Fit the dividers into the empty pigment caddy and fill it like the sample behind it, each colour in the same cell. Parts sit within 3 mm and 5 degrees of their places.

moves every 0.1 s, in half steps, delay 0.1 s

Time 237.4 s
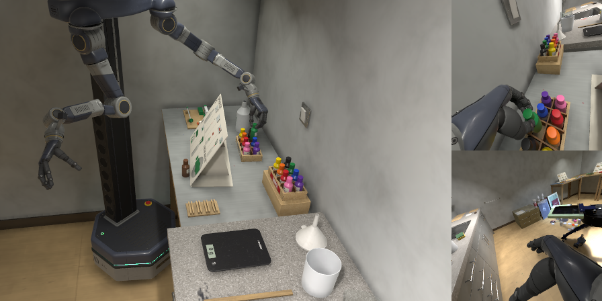C532 R373704521565564460447500415096t515488623i521606624m504606625r487607622l472604602e394689627 L551729678483595473419502559015t515469624i524438625m506438626r490457556l478458551e480662755

L494506502
L493516504502500499500
L493522504
L496526501
L497536500
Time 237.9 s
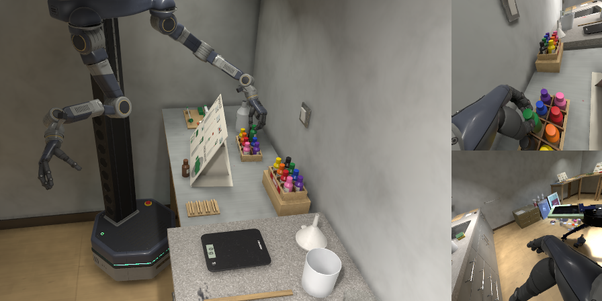C532 R373704521565564460447500415096t515488623i521606624m504606625r487607622l472604602e394689627 L550732679483595473419502559015t515469624i524438625m506438626r490457556l478458551e479663754

L499544498
L497540500
L498528501t501489497i499506498m500506497
L498514501t500496499i500502499m500502499
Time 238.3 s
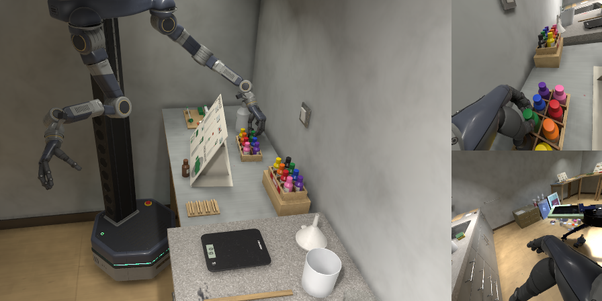C532 R373704521565564460447500415096t515488623i521606624m504606625r487607622l472604602e394689627 L550741678483595473419502559015t515469624i524438625m506438626r490457556l478458551e478668750

L498504501t500501500i500499500m500499500
Lt500502500i500498500m500498500
Lt500503500i500497500m500497500
Lt500504500i500496500m500496500
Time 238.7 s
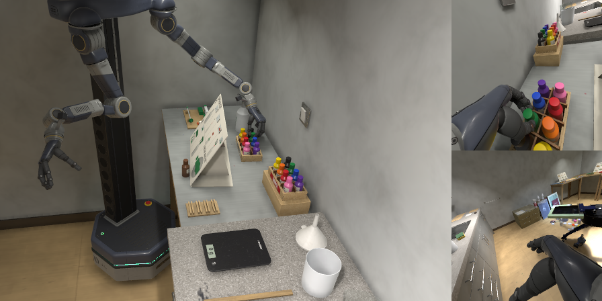C532 R373704521565564460447500415096t515488623i521606624m504606625r487607622l472604602e394689627 L550743678483595473419502559018t515470625i524437625m506437626r490457556l478458551e478669748

Lt500506500i500494500m500494500r500500503l501502502
Lt500504500r500501504l500501503
Lr500502507l501502506
L496498501r500501504l500501503
